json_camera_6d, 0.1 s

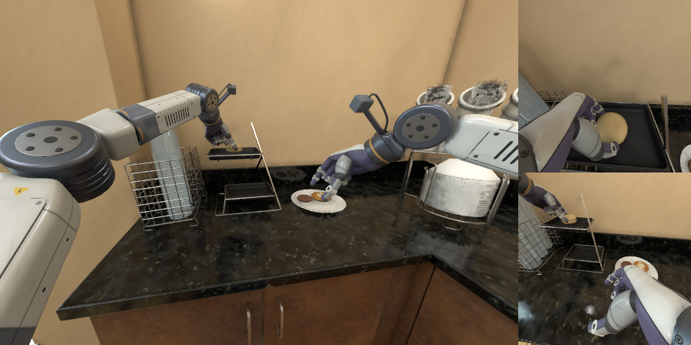R 150 38 428, -56 79 25, 2 -29 96, 53, tips 15 0 125, 15 93 126, 6 43 74, -10 40 66, -21 39 59. L -109 -103 671, 48 71 52, 52 25 -82, 36, tips 16 -12 124, 15 -80 126, 6 -45 66, -10 -42 59, -22 -40 53. Base. Head 14 17. Camera 1231, 0 -96 -29
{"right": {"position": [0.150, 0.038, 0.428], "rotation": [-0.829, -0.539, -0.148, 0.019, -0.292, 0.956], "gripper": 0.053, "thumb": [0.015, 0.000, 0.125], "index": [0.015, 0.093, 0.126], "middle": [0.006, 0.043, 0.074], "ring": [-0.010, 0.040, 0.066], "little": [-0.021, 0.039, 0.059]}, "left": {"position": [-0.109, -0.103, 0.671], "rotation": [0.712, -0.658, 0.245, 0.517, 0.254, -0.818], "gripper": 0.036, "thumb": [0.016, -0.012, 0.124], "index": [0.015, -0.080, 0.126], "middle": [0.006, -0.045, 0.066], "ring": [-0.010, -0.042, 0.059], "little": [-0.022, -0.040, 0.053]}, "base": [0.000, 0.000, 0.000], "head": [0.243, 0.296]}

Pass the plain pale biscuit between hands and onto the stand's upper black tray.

{"right": {"position": [0.150, 0.038, 0.428], "rotation": [-0.829, -0.539, -0.148, 0.019, -0.292, 0.956], "gripper": 0.053, "thumb": [0.015, 0.000, 0.125], "index": [0.015, 0.093, 0.126], "middle": [0.006, 0.043, 0.074], "ring": [-0.010, 0.041, 0.065], "little": [-0.021, 0.039, 0.059]}, "left": {"position": [-0.109, -0.102, 0.672], "rotation": [0.711, -0.659, 0.245, 0.517, 0.254, -0.818], "gripper": 0.020, "thumb": [0.016, -0.017, 0.124], "index": [0.016, -0.075, 0.125], "middle": [0.006, -0.045, 0.066], "ring": [-0.010, -0.042, 0.060], "little": [-0.021, -0.040, 0.054]}, "base": [0.000, 0.000, 0.000], "head": [0.243, 0.296]}
